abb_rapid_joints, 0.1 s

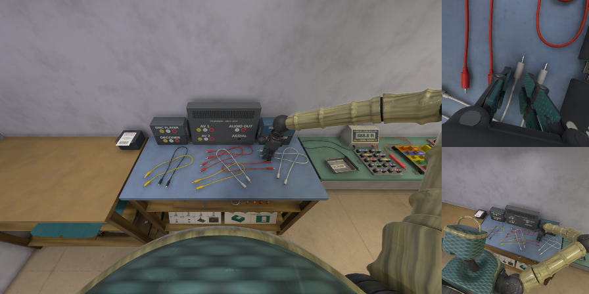R joints 116 46 39 108 -77 -51 -34, 705 -275 21, 1 9 -100, 99 -14 -1, 26. Torso joints 582. Base. Head 0 46. Camera 131 -1 682, 70 0 -72, 0 -100 0
MoveAbsJ [115.7,46.3,39.4,107.6,-76.6,-51.3,-33.8], vmax, fine, tool0;
g_MoveTo 26.2;
Set_torso [582.0];
Set_base [0.0,0.0,0.0];
Set_head [-0.2,45.9];

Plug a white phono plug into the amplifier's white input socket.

MoveAbsJ [115.6,46.2,39.3,107.6,-76.7,-51.1,-33.7], vmax, fine, tool0;
g_MoveTo 26.3;
